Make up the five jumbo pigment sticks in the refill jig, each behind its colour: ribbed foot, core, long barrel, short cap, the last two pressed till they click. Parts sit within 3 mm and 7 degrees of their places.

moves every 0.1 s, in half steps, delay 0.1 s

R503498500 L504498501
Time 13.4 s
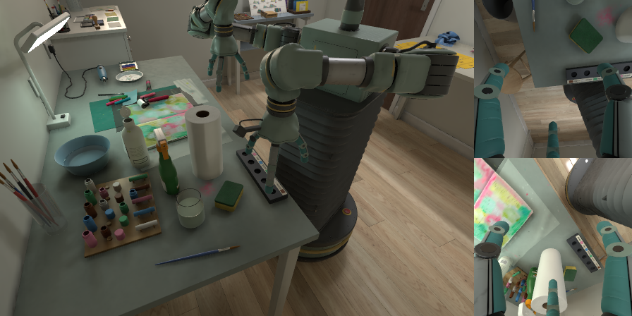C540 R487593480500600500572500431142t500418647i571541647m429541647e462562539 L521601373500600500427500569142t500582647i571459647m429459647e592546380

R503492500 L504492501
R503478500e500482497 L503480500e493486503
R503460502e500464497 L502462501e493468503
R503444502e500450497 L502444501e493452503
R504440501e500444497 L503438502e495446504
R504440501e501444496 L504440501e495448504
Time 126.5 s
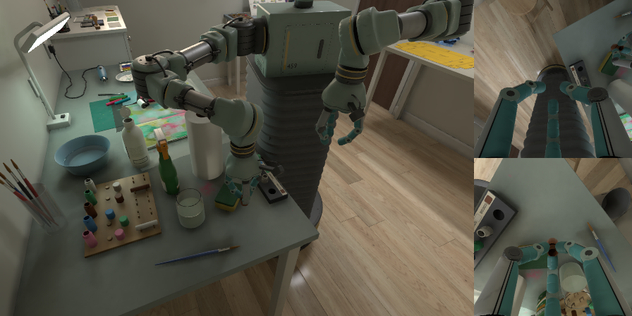C540 R506631376504600496423501436012t500485646i512506646m488507646e444564417 L557590386500600501412500453028t500522647i519489647m481489646e618530422

R591522592500458497500
R579520581500466497500
R561522566500478497500
R544524549500488500500
R523516529500496500500
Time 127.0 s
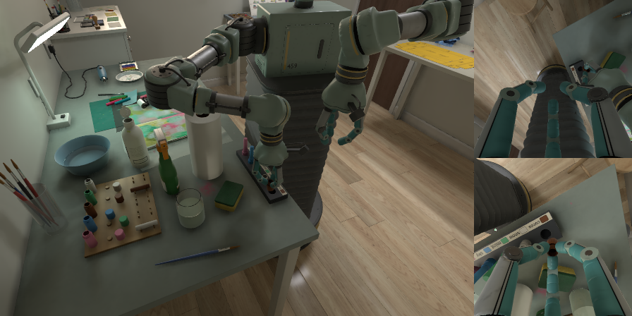C540 R524637395507600497444501417012t500485646i512506646m488507646e452568411 L557590386500600501412500453028t500522647i519489647m481489646e618530422

hold
R502498504
hold
hold
R502500501504500508500
R503504500507500515500
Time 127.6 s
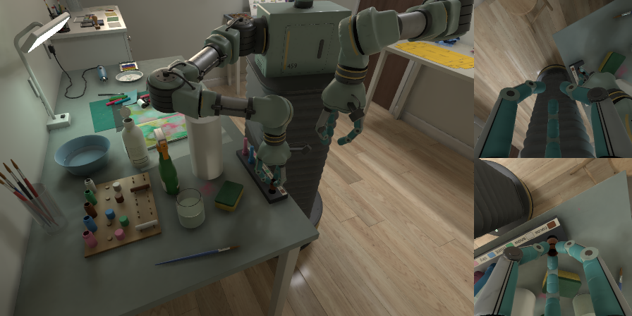C540 R526639397507600497445501416012t500485646i512506646m488507646e454570410 L557590386500600501412500453028t500522647i519489647m481489646e618530422

R503510500
R502514501503500507500
R500518503
R500518503
R500520503
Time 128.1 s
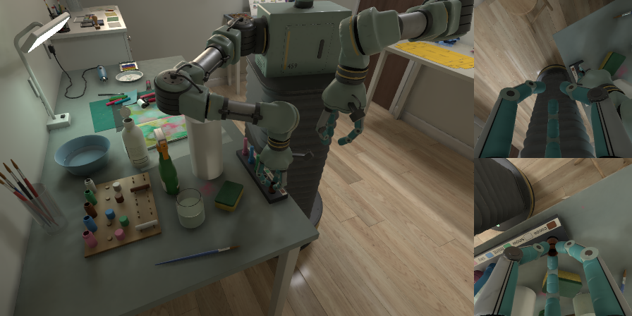C540 R526643397500600500445500416012t500485646i512506646m488507646e458570408 L557590386500600501412500453028t500522647i519489647m481489646e618530422

R502518501
hold
hold
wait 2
Rt500506497i494496497m506497497
Rt500501500i499500500m501500500
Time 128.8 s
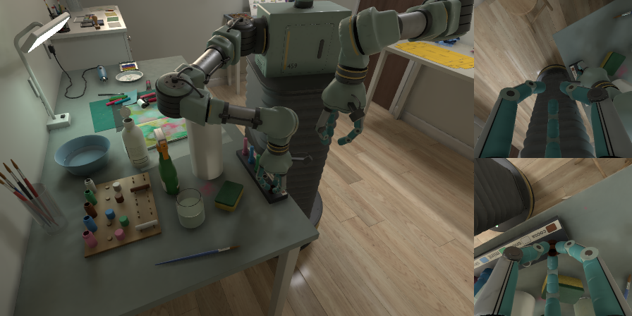C540 R526646397500600500445500416012t500485646i512506646m488507646e459572408 L557590386500600501412500453028t500522647i519489647m481489646e618530422

Rt500498500i501501500m499501500
Rt500497500i502501500m498501500
Rt500496499i503501499m497502499
Rt500494500i506503500m495503500
Rt500496500m495503500
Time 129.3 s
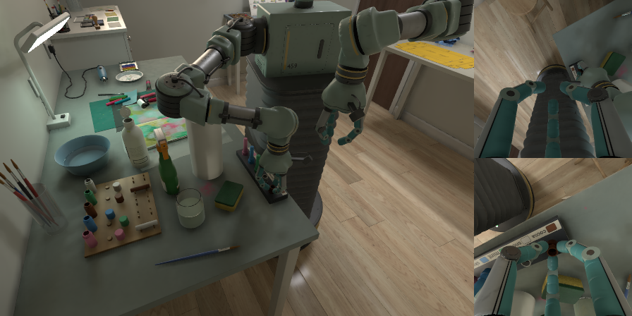C540 R526646397500600500445500416018t500482646i514508646m485508646e459572408 L557590386500600501412500453028t500522647i519489647m481489646e618530422

Rt500497501i504503501m496502501
Ri502502500
hold
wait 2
R495478497500502500500
R485456487500506500500
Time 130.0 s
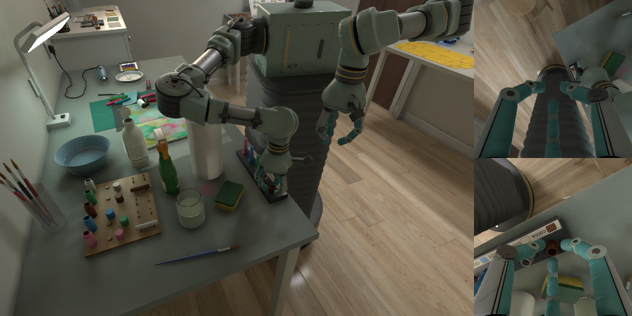C540 R526646397500600500445500416030t500477647i520511646m480511647e458572408 L557590386500600501412500453028t500522647i519489647m481489646e618530422

R462438468500516500500
R436434452500524500500t500497500i503502500m497502500
R411436436500534500500
R392440430500542500500
R382446431499548502500
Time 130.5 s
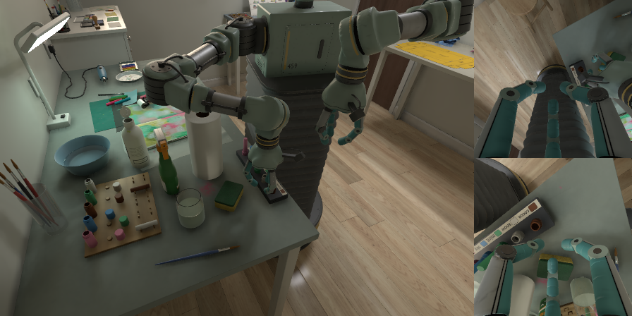C540 R515634388500600500434500425034t500475647i522513646m479512647e450564412 L557590386500600501412500453028t500522647i519489647m481489646e618530422

R375452435499552502500
R370458444499556502500
R364464449500558500500
R360472461500558500500
R356480471499560502500
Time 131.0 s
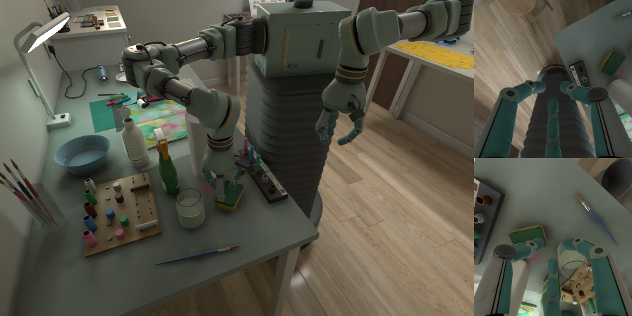C540 R486623373501600500409501459036t500474647i523513646m478513647e436558423 L557590386500600501412500453028t500522647i519489647m481489646e618530422

R353488486499560502500
R352496497499560502500
R355506514499560502500 L502498504
R357516528500558503500
R365526548500556503500
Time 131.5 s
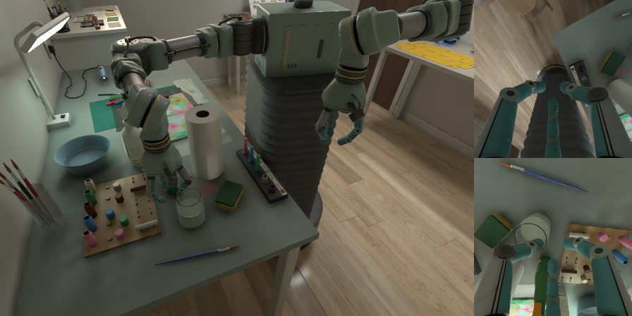C540 R447622369501600500401501512036t500474647i523513646m478513647e424559438 L557590386500600501412500453028t500522647i519489647m481489646e618530422

R373536564499554502500
R390546581499550502500
R408554591500546500500
R434558595500538500500
R455556591500530500500
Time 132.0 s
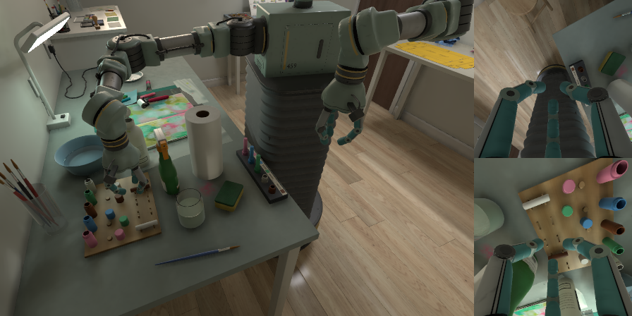C540 R420633386500600500414500551036t500474647i523513646m478513647e414562458 L557590386500600501412500453028t500522647i519489647m481489646e618530422

R479552574500520500500
R492544553
R501528530500504500500
hold
hold
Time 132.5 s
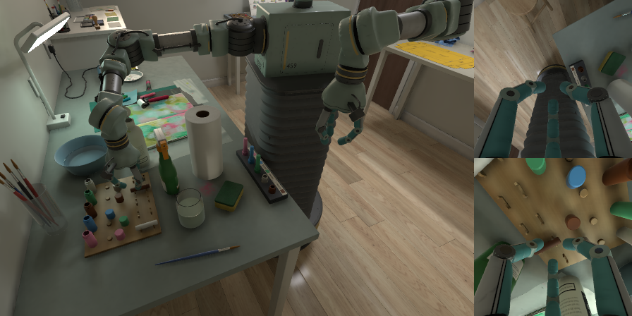C540 R416644399500600500421500561036t500474647i523513646m477513647e412562466 L557590386500600501412500453028t500522647i519489647m481489646e618530422

hold
R500510500
R500524500499500502500
R500532500
R502528501
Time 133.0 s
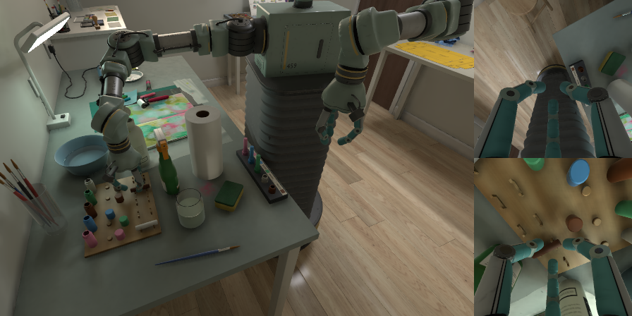C540 R415647399500600500421500561036t500474647i523513646m477513647e412562465 L557590386500600501412500453028t500522647i519489647m481489646e618530422

R502516501
hold
R502498501
Rt500505500i497498500m504498500
Ri496498500
Rt500505500i496498500m504498500
